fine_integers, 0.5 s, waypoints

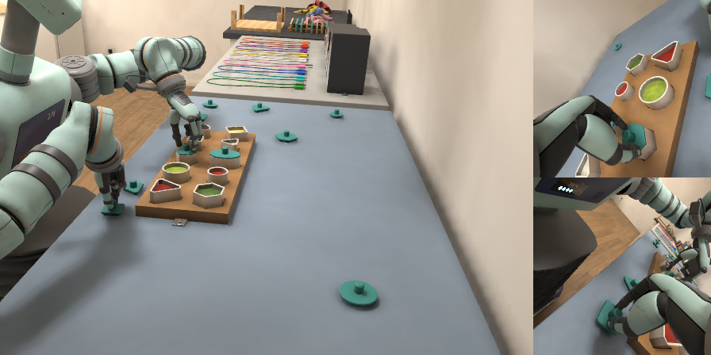R 366 -144 23, 0 0 -100, -2 100 0, 4, tips 12 27 104, 13 50 105, 5 37 60. L 454 65 64, 0 0 -100, -87 50 0, 16, tips 13 -19 105, 13 -59 105, 5 -37 61. Base. Camera 702 -926 463, -6 90 -42, 99 9 5
36609,-14437,2303,282,-31410,-54,363,1249,2733,10441,1322,5017,10536,518,3697,6000,45385,6459,6415,15705,-27188,7,1642,1318,-1895,10483,1289,-5940,10533,549,-3654,6139,0,0,0

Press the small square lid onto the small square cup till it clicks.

36619,-14257,2318,282,-31408,-57,0,1313,3201,10298,1344,4691,10443,518,3697,5737,45386,6447,6412,15715,-27196,28,1641,1333,-1865,10486,1229,-5992,10533,548,-3656,6177,-5,-4,-1
